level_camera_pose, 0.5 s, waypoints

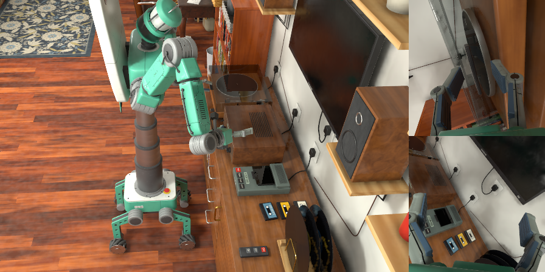R 167 1004 1198, 63 26 73, 76 -37 -53, 116. L 85 1454 2154, 97 24 9, -24 97 -2, 42. Base. Camera 1555, 2 66 75, 100 -4 0
R542751550563526573576463447116 L521863788597524509476597498042 B500500500

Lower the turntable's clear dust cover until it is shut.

L512860788596527509473596497042
